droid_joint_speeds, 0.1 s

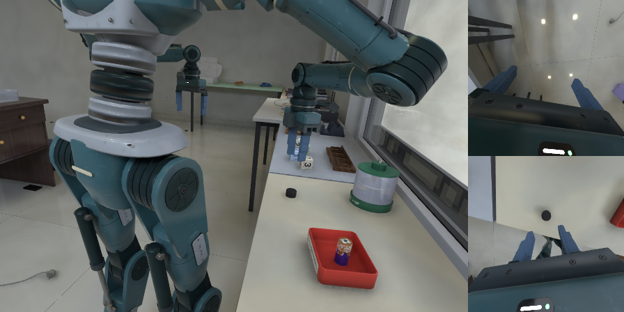R joints 19 57 -46 120 52 -88 -91, 330 -269 131, 0 0 -100, -64 -77 0, 48. L joints 46 40 -57 95 58 -94 44, 463 218 168, 0 0 -100, 0 100 0, 110. Torso joints 494. Base. Camera -394 -492 369, 82 48 -33, 52 -85 6

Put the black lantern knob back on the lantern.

[-0.17, -0.26, -0.24, -0.56, -0.36, 0.47, -0.16, 0.57, 0.00, 0.00, 0.00, 0.00, 0.00, 0.00, 0.00, 0.00, 0.000, 0.000, 0.000, 0.00]
